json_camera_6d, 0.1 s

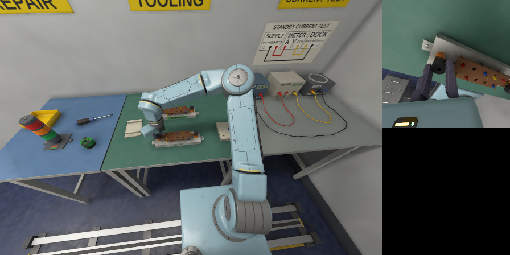R -160 32 654, 0 64 77, 73 -52 44, 25. Base. Camera 585, 0 -64 -77
{"arm": {"position": [-0.160, 0.032, 0.654], "rotation": [-0.681, -0.564, 0.468, 0.732, -0.520, 0.439], "gripper": 0.025}, "base": [0.000, 0.000, 0.000]}

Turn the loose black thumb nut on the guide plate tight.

{"arm": {"position": [-0.158, 0.036, 0.650], "rotation": [-0.332, -0.725, 0.603, 0.943, -0.253, 0.215], "gripper": 0.021}, "base": [0.000, 0.000, 0.000]}
